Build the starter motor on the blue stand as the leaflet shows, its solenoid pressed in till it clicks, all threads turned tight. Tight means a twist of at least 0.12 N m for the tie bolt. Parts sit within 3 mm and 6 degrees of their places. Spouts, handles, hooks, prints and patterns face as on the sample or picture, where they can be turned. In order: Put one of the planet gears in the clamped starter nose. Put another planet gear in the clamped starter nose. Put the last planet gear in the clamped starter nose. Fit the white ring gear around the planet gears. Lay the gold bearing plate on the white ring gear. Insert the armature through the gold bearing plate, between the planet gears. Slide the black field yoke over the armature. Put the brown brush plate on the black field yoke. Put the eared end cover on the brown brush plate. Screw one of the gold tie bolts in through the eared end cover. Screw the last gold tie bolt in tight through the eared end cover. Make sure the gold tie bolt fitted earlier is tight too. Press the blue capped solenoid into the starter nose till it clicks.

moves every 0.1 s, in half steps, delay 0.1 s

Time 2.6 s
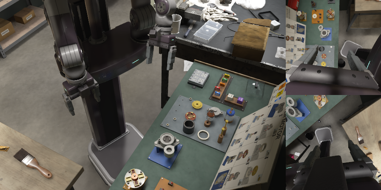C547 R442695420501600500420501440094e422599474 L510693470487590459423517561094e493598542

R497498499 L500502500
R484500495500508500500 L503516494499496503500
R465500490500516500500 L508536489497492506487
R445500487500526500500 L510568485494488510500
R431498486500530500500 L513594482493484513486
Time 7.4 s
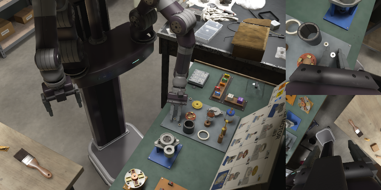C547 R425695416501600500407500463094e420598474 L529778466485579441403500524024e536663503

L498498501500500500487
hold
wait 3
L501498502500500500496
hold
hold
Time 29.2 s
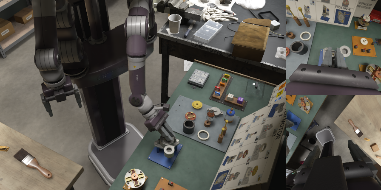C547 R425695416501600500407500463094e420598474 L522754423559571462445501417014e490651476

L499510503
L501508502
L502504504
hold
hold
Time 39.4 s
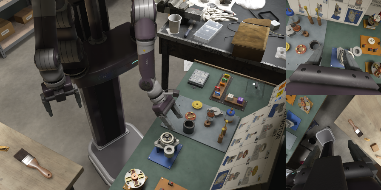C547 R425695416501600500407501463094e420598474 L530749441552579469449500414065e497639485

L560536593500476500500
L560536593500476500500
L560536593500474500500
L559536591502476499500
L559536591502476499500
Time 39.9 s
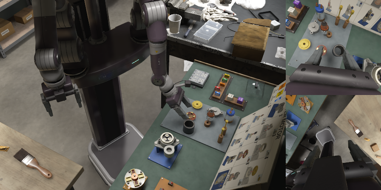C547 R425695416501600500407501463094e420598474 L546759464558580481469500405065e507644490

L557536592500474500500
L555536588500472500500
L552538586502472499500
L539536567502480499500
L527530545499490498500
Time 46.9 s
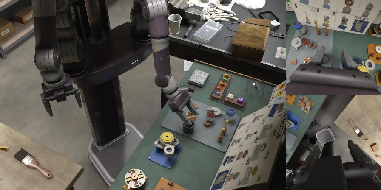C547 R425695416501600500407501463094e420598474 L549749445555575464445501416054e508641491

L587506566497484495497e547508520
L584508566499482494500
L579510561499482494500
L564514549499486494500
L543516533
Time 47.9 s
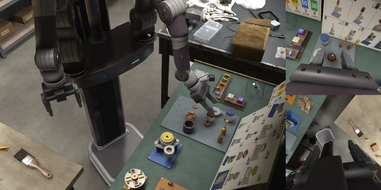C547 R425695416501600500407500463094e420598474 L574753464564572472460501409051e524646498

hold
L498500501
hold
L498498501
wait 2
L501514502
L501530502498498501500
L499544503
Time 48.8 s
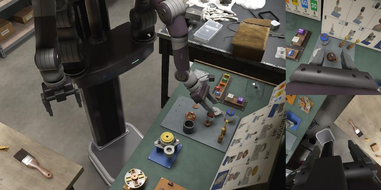C547 R425695416501600500407500463094e420598474 L574754463564572472460501409051e524647498

L498548501
L498548501
L499544503
L499532503
L499520503
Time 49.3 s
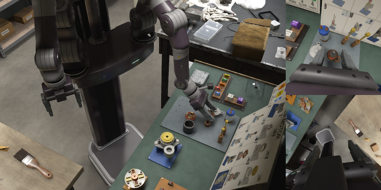C547 R425695416501600500407500463094e420598474 L574767463564572473461500408051e526658494

L498510501
hold
hold
L499496503500500500478
hold
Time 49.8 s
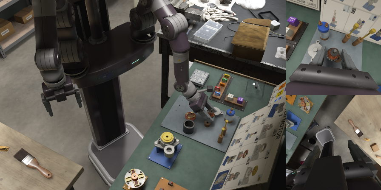C547 R425695416501600500407500463094e420598474 L574770463564572473461500408051e527661494

L499498503
hold
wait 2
L499478503
L499456503
L500436500
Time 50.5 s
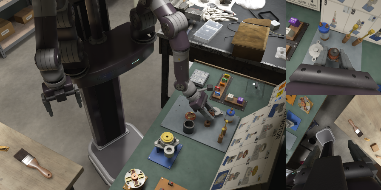C547 R425695416500600500407500463094e420598474 L574767464564572473460500408037e526660494

L493428495499502498500
L467438477499506498500
L439452456499510498500
L421460443500514500500
L416462439500516500500
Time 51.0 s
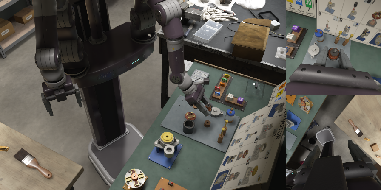C547 R425695416500600500407500463094e420598474 L566753458563571469456500410037e520647496

L414464440500516500500
L415466442498514501500
L414466440498514501500
L414466440500516500500
L413468441500516500500
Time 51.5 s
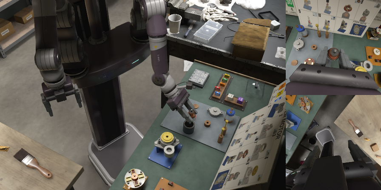C547 R425695416500600500407500463094e420598474 L544745442558572462445501417037e506640491

L413468441498516501500
L412474439498516501500
L415482442498518501500
L438502459499516498500
L460514474499510498500
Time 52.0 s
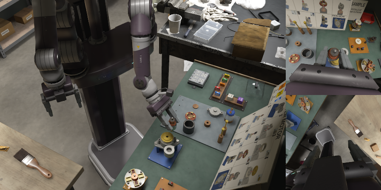C547 R425695416500600500407500463094e420598474 L522739427552571454433501425037e494637487

L483512489498504501500
L495504498
hold
hold
hold
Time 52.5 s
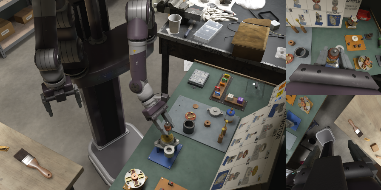C547 R425695416501600500407500463094e420598474 L519742424551571452431500427037e491640485

hold
hold
L500496504
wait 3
L502496504
L502498504
L502502504
L501506502
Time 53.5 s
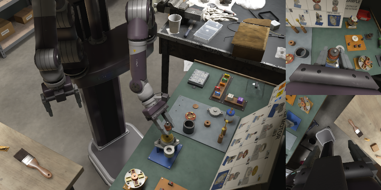C547 R425695416501600500407500463094e420598474 L519742425551571452431500427037e492639485

L501508502
L500508504
L500508504
L499508503
L499506503
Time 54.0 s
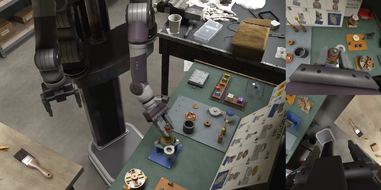C547 R425695416501600500407500463094e420598474 L520745425551571452431500427037e492642484

L499508503
L500508504
L500508504
L499504503
hold
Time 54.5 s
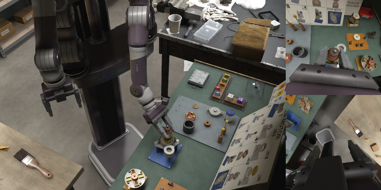C547 R425695416501600500407500463094e420598474 L520748425551571452431500427037e491644483

hold
L500498504
hold
L502500504500502500511
hold
L501498502500500500500
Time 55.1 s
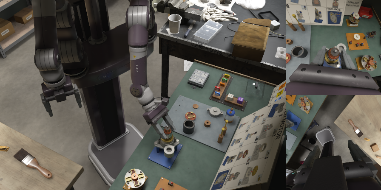C547 R425695416501600500407500463094e420598473 L520748425551571452431500428048e492645483

hold
L499498503
hold
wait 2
L502478504
L502454504
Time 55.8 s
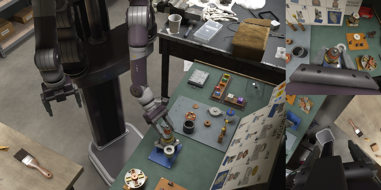C547 R425695416501600500407500463094e420598474 L519748425551571452431501428048e491645483

L502428504500498500500
L504416507500494500507
L519418522500490500500
L536438537500488500505
L550490550500488500500
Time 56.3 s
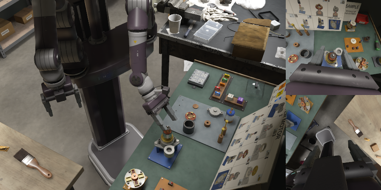C547 R424695416501600500407501463094e420598473 L521732426552571453433500425055e492631489

L558542555501490497504
L558572555501492497500
L554580552500494500503
L550580553500494500500
L550580554500492500500
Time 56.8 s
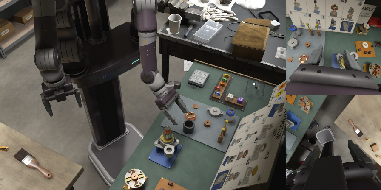C547 R425695416501600500407501463094e420598474 L535741439556571458439501420067e499636492

L550580553499492498500
L546580550500494500500
L535566538500496500500
L522548524
L509524513499498498500
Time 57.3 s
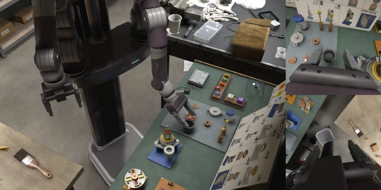C547 R425695416501600500407500463094e420598474 L546761451558571461444501417067e508652490

L502508508
hold
hold
L498512501
L497526499501500502500
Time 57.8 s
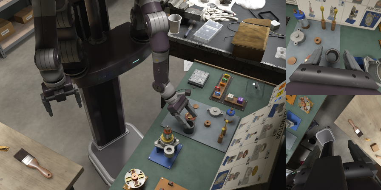C547 R425695416501600500407500463094e420598474 L548764452559571462445501417067e509656489

L498532501
L498532501
L499528503
L499518503
L499508503
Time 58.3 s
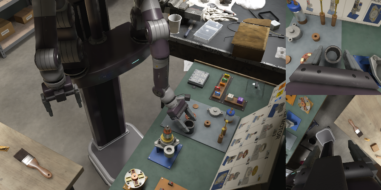C547 R425695416501600500407500463094e420598474 L547772452559572462445501417067e509663487

hold
hold
L501498502500500500478
hold
hold
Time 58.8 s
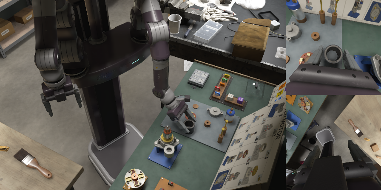C547 R425695416501600500407500463094e420598474 L547773452559572462445501417054e510664487

L499500503
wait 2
L498476501500502500500
L495448498498506501500
L490416490497510499500
L481398483499512498500
L470392471500514500500
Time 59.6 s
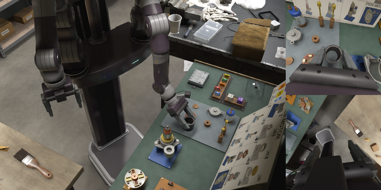C547 R425695416500600500407500463094e420598474 L546764451557572459441500419054e509655490

L462396459500514500500
L453404453499514498500
L447408445499514498500
L443410442500514500500
L440416441498516501500
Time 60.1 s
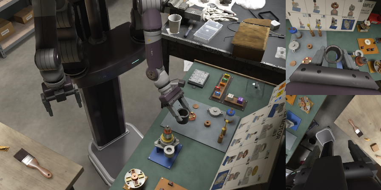C547 R425695416500600500407500463094e420598473 L536739441552571453432501427054e501634496

L436424437498518501500
L436442437498520501500
L452494454500518500500
L474544473499514498500
L491564491
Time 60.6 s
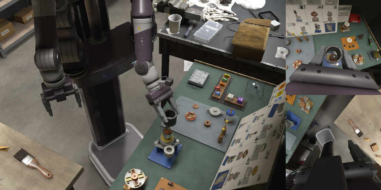C547 R424695416501600500407500463094e420598474 L521725426544572446422501438054e495626496

L497552499
L500530504
hold
hold
hold
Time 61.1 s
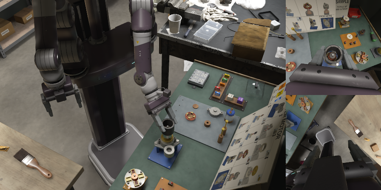C547 R425695416501600500407500463094e420598474 L519736424542571444420501440054e495635491

L499504503
L498512501
L499524503
L499532503
L499534503
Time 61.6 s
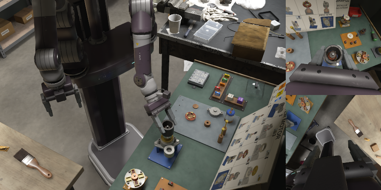C547 R425695416501600500407500463094e420598474 L519739424542571444420501440054e495637490

L499530503
L500524504
L500514504
L499510503
L499508503
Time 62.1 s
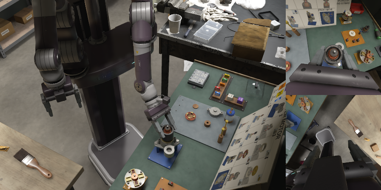C547 R425695416501600500407500463094e420598474 L519747424542571444420501440054e494643487

hold
L500502504
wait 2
L500500504500500500510
L500500504498500501509
hold
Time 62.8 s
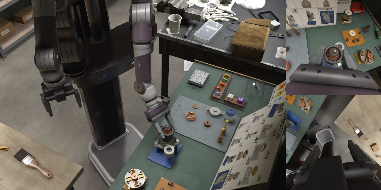C547 R425695416501600500407500463094e420598473 L519748424542571444420501440056e494644486

L501496502
hold
hold
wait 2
L501476502
L501452502
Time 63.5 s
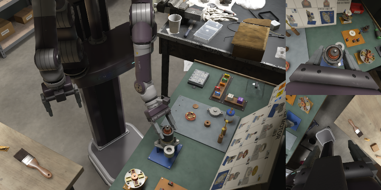C547 R425695416501600500407500463094e420598474 L519748424542571444420500440063e495644487

L504428507503496501500
L511420519504490503497
L529438544504484503500
L547474570505480504500
L558512580505480504500
